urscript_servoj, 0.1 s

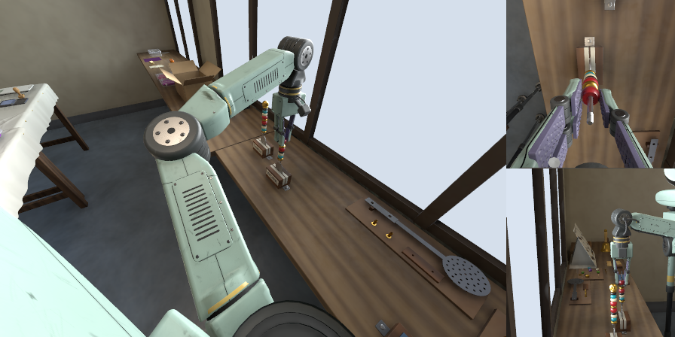R joints -65 108 79 79 74 104 104, 743 213 988, 0 0 -100, 84 -54 0, 21. Torso joints 601. Base. Camera 228 41 1337, 64 36 -68, 49 -87 0
servoj([-1.1258, 1.8836, 1.3715, 1.3862, 1.2916, 1.8155, 1.8089])
rq_move(210)
set_torso([0.601])
set_base([0.000, 0.000, 0.0000])

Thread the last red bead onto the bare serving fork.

servoj([-1.1332, 1.8710, 1.3771, 1.4036, 1.3002, 1.8038, 1.8038])
rq_move(188)
